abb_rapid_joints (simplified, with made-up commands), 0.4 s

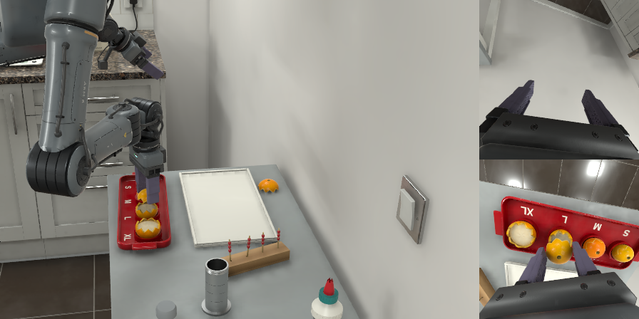R joints -20 22 -45 119 14 -89 31, 198 -98 76, 0 -1 -100, -7 100 -1, 51. L joints -37 9 8 138 2 -55 -7, 375 341 248, 73 18 -66, 2 96 28, 94. Torso joints 667. Base. Camera -244 -1402 854, 42 79 -45, 89 -46 3
T_ROB_R: MoveAbsJ [-20.5,22.3,-44.9,119.2,13.7,-89.4,31.2], v10, fine, tool0;
T_ROB_R: g_MoveTo 51.3;
T_ROB_L: MoveAbsJ [-36.8,8.6,8.0,137.9,2.5,-55.0,-7.2], v10, fine, tool0;
T_ROB_L: g_MoveTo 94.0;
Set_torso [666.9];
Set_base [0.0,0.0,0.0];

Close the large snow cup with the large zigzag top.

T_ROB_R: MoveAbsJ [-20.8,22.4,-45.4,118.6,13.8,-88.5,31.6], v20, fine, tool0;
T_ROB_R: g_MoveTo 49.0;
Set_base [-0.1,-0.1,0.0];
